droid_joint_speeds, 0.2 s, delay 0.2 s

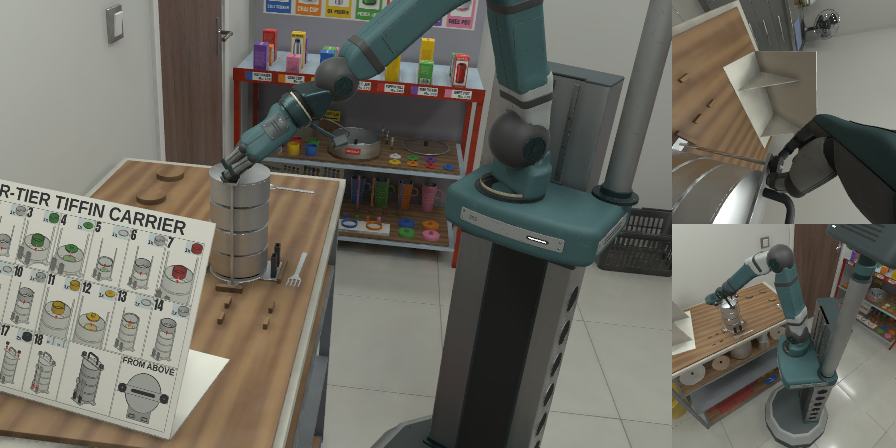R joints 35 9 122 -5 -56, 501 -330 1146, 8 -67 -74, 99 12 0, 12, tips 15 28 125, 15 67 125, 7 43 74. Torso joints 701. Base. Camera 1325 459 1620, -74 -51 -45, -59 80 6

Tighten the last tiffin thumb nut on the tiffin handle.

[0.09, 0.14, -0.55, 1.02, 1.11, 1.00, 0.002, 0.007, -0.007, 0.001, -0.005, -0.001, 0.000, 0.000, -0.008, 0.000, 0.000, 0.000, 0.00]
